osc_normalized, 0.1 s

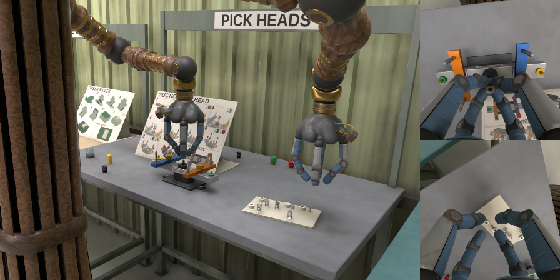R 446 -554 139, 0 0 -100, -32 95 0, 32, tips 0 -26 179, 27 0 179, 0 26 179, -26 0 179. L 419 -80 119, 0 0 -100, -64 77 0, 12, tips 0 16 178, 16 0 179, 0 -15 179, -15 0 179. Base. Camera -524 -940 507, 76 60 -26, 63 -78 3

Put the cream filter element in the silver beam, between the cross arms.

[0.000, 0.000, 0.000, 0.000, 0.000, 0.000, 0.67, 0.000, 0.000, 0.000, 0.000, 0.000, 0.000, 0.000, 0.000, 0.000, 0.000, 0.000, 0.000, 0.000, -0.001, -0.006, 0.000, 0.000, 0.000, 1.00, 0.000, 0.000, 0.000, 0.000, 0.000, 0.000, 0.000, 0.000, 0.000, 0.000, 0.000, 0.000, 0.000, 0.000, 0.000]
